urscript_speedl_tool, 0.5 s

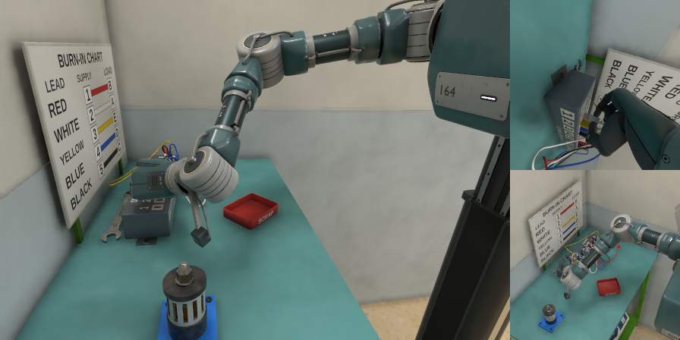R -200 289 567, -18 43 88, -98 1 -21, 4, tips 19 33 107, 18 58 109, 7 45 62, -10 43 55, -22 43 50. Base. Camera 1194, 2 39 92, 100 -4 0

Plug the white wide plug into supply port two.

speedl(in_tool([0.005, -0.001, 0.001, 0.02, 0.00, -0.01]), a=5)
rq_move(255)
set_thumb([0.000, 0.000, 0.000])
set_index([0.000, 0.000, 0.000])
set_middle([0.000, 0.000, 0.000])
set_ring([0.000, 0.000, 0.000])
set_little([0.000, 0.000, 0.000])
set_base([0.000, 0.000, 0.000])
